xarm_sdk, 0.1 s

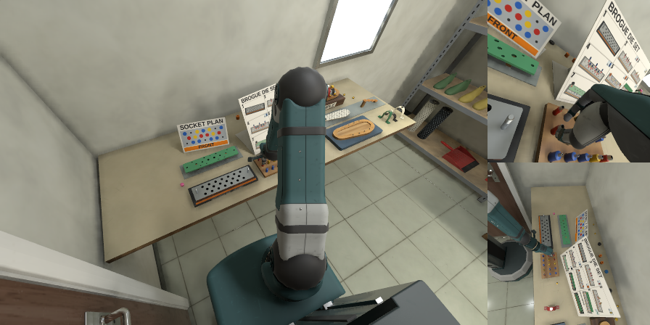R 537 -178 861, 3 -1 -100, 93 -38 3, 8, tips 15 30 124, 15 63 125, 6 44 74. Base. Head -23 52. Camera 10 144 1621, 57 -24 -79, -38 -92 0
arm.set_servo_cartesian([537.0, -177.8, 860.7, 178.4, 0.0, 67.9])
arm.set_gripper_position(74)
arm.move_thumb(15.4, 30.3, 124.0)
arm.move_index(15.2, 63.3, 125.1)
arm.move_middle(6.1, 44.0, 74.5)
base.move(0.0, 0.0, 0.0)
head.move(-22.6, 51.9)

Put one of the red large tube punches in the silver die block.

arm.set_servo_cartesian([536.7, -178.8, 842.6, 178.2, 0.0, 67.9])
arm.set_gripper_position(78)
arm.move_thumb(15.4, 30.2, 124.0)
arm.move_index(15.6, 63.4, 126.0)
arm.move_middle(6.0, 43.8, 75.0)
base.move(-0.1, 0.0, 0.0)
head.move(-22.5, 52.0)
